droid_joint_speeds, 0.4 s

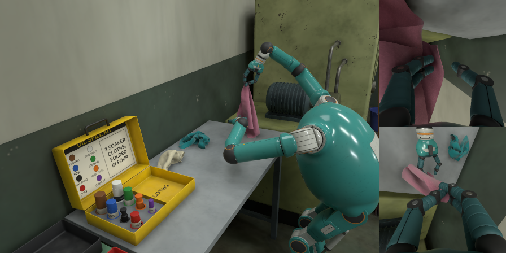R joints 140 73 -64 95 104 -97 32, 526 -165 1203, 43 18 -88, 78 41 47, 0, tips 0 -1 144, 12 0 146, -12 4 147. L joints 90 37 -58 102 -146 33 129, 586 -161 960, 51 -82 -27, 85 53 0, 34, tips 0 26 146, 12 -25 147, -12 -25 147. Torso joints 385. Base. Camera -196 1475 1643, 54 -76 -37, -83 -56 -6

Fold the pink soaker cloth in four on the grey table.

[0.00, 0.00, 0.00, 0.00, 0.00, 0.00, 0.00, 1.00, 0.000, 0.000, 0.000, 0.000, 0.000, 0.000, 0.000, 0.000, 0.000, 0.04, 0.03, -0.05, -0.04, 0.11, -0.10, -0.07, 0.73, 0.000, 0.000, 0.000, 0.000, 0.000, 0.000, 0.000, 0.000, 0.000, 0.000, 0.000, 0.000, 0.000]
